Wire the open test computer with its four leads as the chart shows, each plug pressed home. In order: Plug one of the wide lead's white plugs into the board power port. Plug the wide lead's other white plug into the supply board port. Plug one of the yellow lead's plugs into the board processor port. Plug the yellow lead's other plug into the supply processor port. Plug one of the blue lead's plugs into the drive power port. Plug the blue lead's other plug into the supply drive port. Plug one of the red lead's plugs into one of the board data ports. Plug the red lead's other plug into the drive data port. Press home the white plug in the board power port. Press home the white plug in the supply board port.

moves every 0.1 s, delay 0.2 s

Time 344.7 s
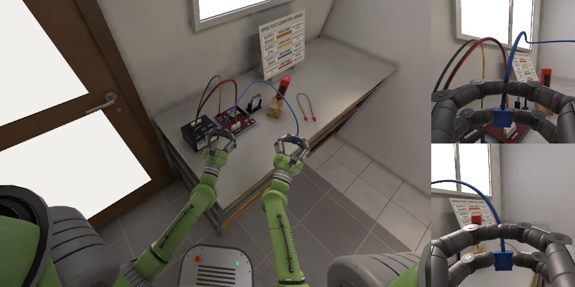C555 R573632348544477587589500454000t519491629i518500630m482517630r482482630e550643217 L505632357526481595596500474000t518509631i518495631m482482630r482518630e442647237

B501489511
B502489511
B502490510
B502490510
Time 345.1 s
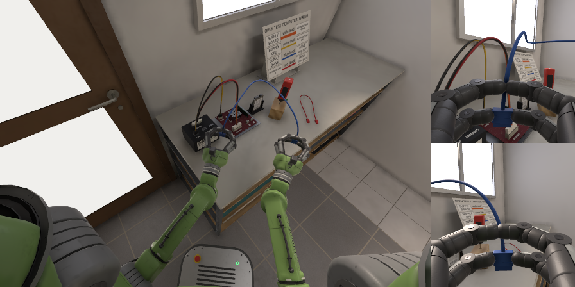C555 R573632348544477587589500454000t519491629i518500630m482517630r482482630e549643217 L505632357526481595596500474000t518509631i518495631m482482630r482518630e442647237

B501491509
B501491509
B501493507
B501493507
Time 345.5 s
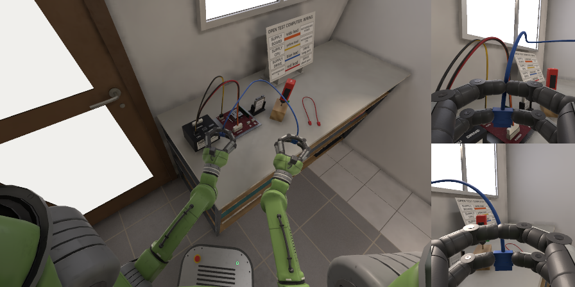C555 R573632348544477587589500454000t519491629i518500630m482517630r482482630e549643217 L505632357526481595596500474000t518509631i518495631m482482630r482518630e441647237

B501494505
B501495505
B500497503
B500498502
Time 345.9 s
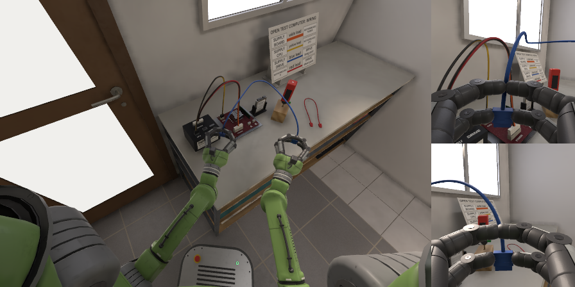C555 R573632348544477587589500454000t519491629i518500630m482517630r482482630e549643217 L505632357526481595596500474000t518509631i518495631m482482630r482518630e442647237

hold
B500499501
B500499502
B501497503
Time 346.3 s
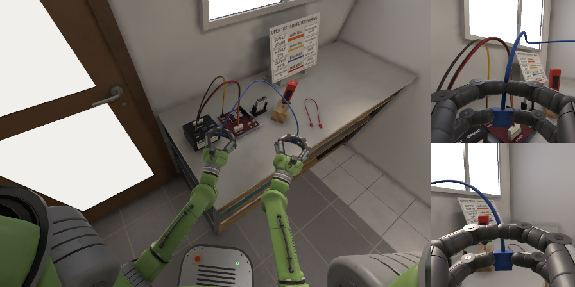C555 R573632348544477587589500454000t519491629i518500630m482517630r482482630e549643217 L505632357526481595596500474000t518509631i518495631m482482630r482518630e441647237

B501496504
B501494505
B501493507
B501492508
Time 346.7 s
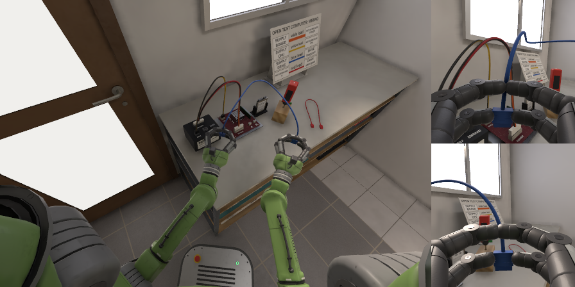C555 R574632348544477587589500454000t519491629i518500630m482517630r482482630e550643217 L505632357526481595596500474000t518509631i518495631m482482630r482518630e442647237

B501492509
B501491509
B501490510
B501489511
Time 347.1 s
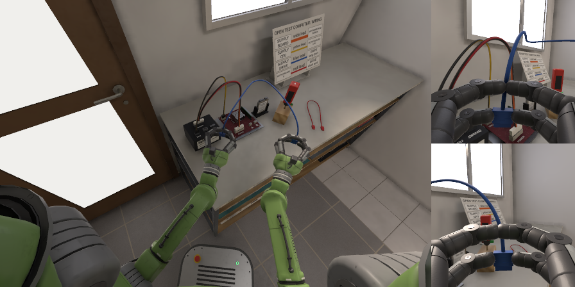C555 R573632348545477587589500454000t519491629i518500630m482517630r482482630e549643217 L505632357526481595596500474000t518509631i518495632m482482630r482518630e441647237

B502489511
B502489511
B502489511
B501489511
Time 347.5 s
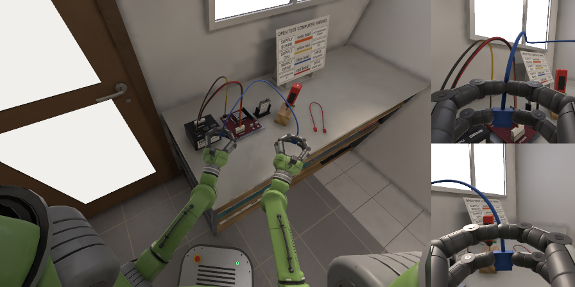C555 R574632348544477587589500454000t519491629i518500630m482517630r482482630e549643217 L505632357526481595596500474000t518509631i518495632m482482630r482518630e442647237

B501490510
B501490509
B502491509
B501491509
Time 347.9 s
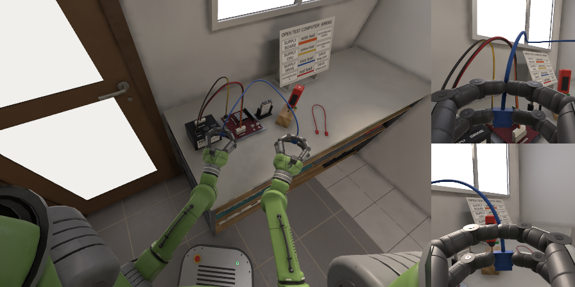C555 R573632348545478587589500454000t519491629i518500630m482517630r482482630e549643217 L505632357526481595596500474000t518509631i518495632m482482630r482518630e441647237

B501493508
B501494506
B501495505
B500496504
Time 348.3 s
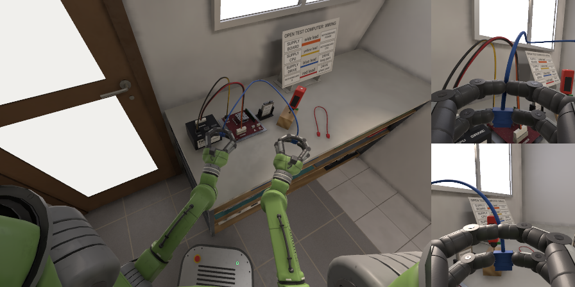C555 R573632348545478587589500454000t519491629i518500630m482517630r482482630e549643217 L505632357526481595596500474000t518509631i518495632m482482630r482518630e441647237

B500497502
hold
B501499501
hold
